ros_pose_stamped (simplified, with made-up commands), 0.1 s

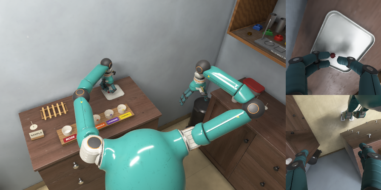R 283 -336 209, 0 0 -100, 0 100 0, 126, tips 0 -75 146, 12 74 147, -12 74 147. L 638 125 21, -1 0 -100, -70 -71 0, 15, tips 0 17 130, 12 -16 131, -12 -15 130. Base. Camera -545 149 1099, 71 -16 -69, -19 -98 4
right_pose: {position: {x: 0.2830, y: -0.3363, z: 0.2095}, orientation: {x: -0.001, y: 1.000, z: 0.000, w: 0.000}}
right_gripper: {position: 0.1261}
right_thumb: {thumb_x: 0.0000, thumb_y: -0.0749, thumb_z: 0.1456}
right_index: {index_x: 0.0115, index_y: 0.0736, index_z: 0.1467}
right_middle: {middle_x: -0.0115, middle_y: 0.0736, middle_z: 0.1467}
left_pose: {position: {x: 0.6379, y: 0.1247, z: 0.0207}, orientation: {x: 0.926, y: -0.378, z: -0.003, w: 0.000}}
left_gripper: {position: 0.0151}
left_thumb: {thumb_x: 0.0000, thumb_y: 0.0170, thumb_z: 0.1298}
left_index: {index_x: 0.0115, index_y: -0.0155, index_z: 0.1307}
left_middle: {middle_x: -0.0115, middle_y: -0.0149, middle_z: 0.1303}
base: {forward: 0.0000, left: 0.0000, turn_left: 0.000}

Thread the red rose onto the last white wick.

right_pose: {position: {x: 0.2830, y: -0.3362, z: 0.2095}, orientation: {x: -0.001, y: 1.000, z: 0.000, w: 0.000}}
left_pose: {position: {x: 0.6379, y: 0.1240, z: 0.0095}, orientation: {x: 0.926, y: -0.378, z: -0.002, w: 0.000}}
left_gripper: {position: 0.0150}
left_index: {index_x: 0.0115, index_y: -0.0158, index_z: 0.1308}
left_middle: {middle_x: -0.0115, middle_y: -0.0150, middle_z: 0.1303}
base: {forward: 0.0000, left: -0.0001, turn_left: 0.000}
